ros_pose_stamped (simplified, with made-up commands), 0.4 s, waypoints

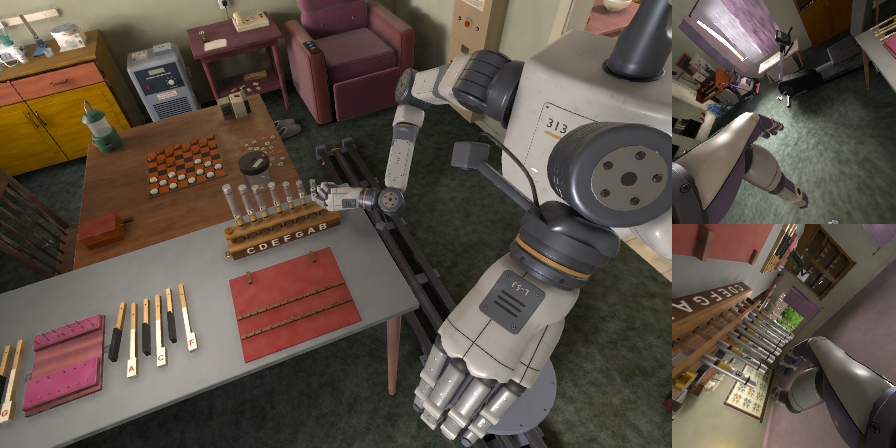R 254 -579 1022, -11 -99 -2, 99 -11 3, 20, tips 15 29 124, 23 64 125, 6 64 125, -10 41 66, -21 39 60. L 572 88 1416, 0 0 -100, -100 0 0, 96, tips 15 12 123, 21 -106 124, 4 -106 125, -13 -107 122, -28 -104 102. Base. Camera 748 147 1816, -40 -55 -74, -74 67 -10
right_pose: {position: {x: 0.2544, y: -0.5789, z: 1.0218}, orientation: {x: 0.540, y: 0.469, z: -0.515, w: 0.473}}
right_gripper: {position: 0.0201}
right_thumb: {thumb_x: 0.0148, thumb_y: 0.0289, thumb_z: 0.1241}
right_index: {index_x: 0.0234, index_y: 0.0639, index_z: 0.1254}
right_middle: {middle_x: 0.0061, middle_y: 0.0642, middle_z: 0.1249}
right_ring: {ring_x: -0.0097, ring_y: 0.0405, ring_z: 0.0658}
right_little: {little_x: -0.0209, little_y: 0.0394, little_z: 0.0598}
left_pose: {position: {x: 0.5721, y: 0.0878, z: 1.4164}, orientation: {x: 0.707, y: -0.707, z: 0.000, w: 0.000}}
left_gripper: {position: 0.0960}
left_thumb: {thumb_x: 0.0151, thumb_y: 0.0120, thumb_z: 0.1231}
left_index: {index_x: 0.0211, index_y: -0.1057, index_z: 0.1242}
left_middle: {middle_x: 0.0040, middle_y: -0.1062, middle_z: 0.1253}
left_ring: {ring_x: -0.0125, ring_y: -0.1069, ring_z: 0.1215}
left_little: {little_x: -0.0281, little_y: -0.1044, little_z: 0.1022}
base: {forward: 0.0000, left: 0.0000, turn_left: 0.000}

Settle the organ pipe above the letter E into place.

right_pose: {position: {x: 0.2642, y: -0.5823, z: 1.0450}, orientation: {x: 0.626, y: 0.477, z: -0.457, w: 0.416}}
right_gripper: {position: 0.0199}
right_thumb: {thumb_x: 0.0149, thumb_y: 0.0288, thumb_z: 0.1240}
right_index: {index_x: 0.0234, index_y: 0.0640, index_z: 0.1254}
right_middle: {middle_x: 0.0061, middle_y: 0.0637, middle_z: 0.1248}
right_ring: {ring_x: -0.0097, ring_y: 0.0406, ring_z: 0.0652}
right_little: {little_x: -0.0207, little_y: 0.0394, little_z: 0.0599}
left_pose: {position: {x: 0.5721, y: 0.0879, z: 1.4164}, orientation: {x: 0.707, y: -0.707, z: 0.000, w: 0.000}}
